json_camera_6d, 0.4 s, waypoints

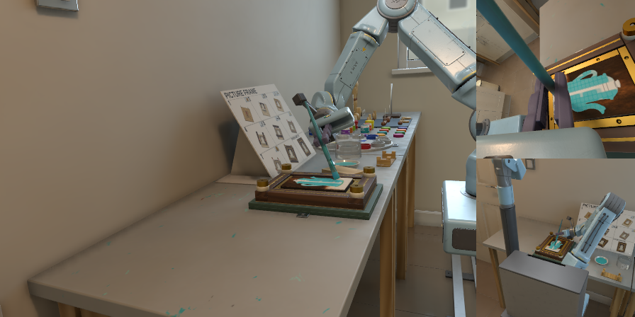R 192 -42 942, -28 52 -81, -80 34 49, 9. Base. Camera 304, -7 -98 -20
{"arm": {"position": [0.192, -0.042, 0.942], "rotation": [-0.533, -0.782, -0.323, -0.800, 0.342, 0.493], "gripper": 0.009}, "base": [0.000, 0.000, 0.000]}

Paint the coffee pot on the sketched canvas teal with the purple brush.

{"arm": {"position": [0.199, -0.034, 0.939], "rotation": [-0.534, -0.781, -0.324, -0.801, 0.344, 0.490], "gripper": 0.000}, "base": [0.000, 0.000, 0.000]}
